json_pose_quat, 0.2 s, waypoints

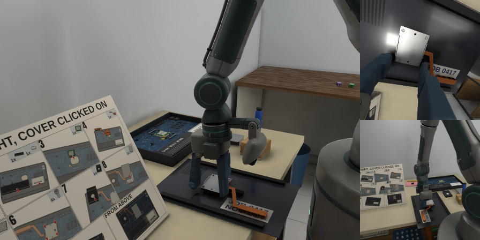R 355 167 30, -12 0 -99, -99 -5 12, 63. Base. Camera 65 802 471, 51 -79 -35, -84 -54 -1
{"arm": {"position": [0.355, 0.167, 0.030], "rotation": [0.044, 0.724, -0.687, -0.044], "gripper": 0.063}, "base": [0.000, 0.000, 0.000]}

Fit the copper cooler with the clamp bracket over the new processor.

{"arm": {"position": [0.357, 0.166, 0.020], "rotation": [0.044, 0.722, -0.689, -0.044]}}
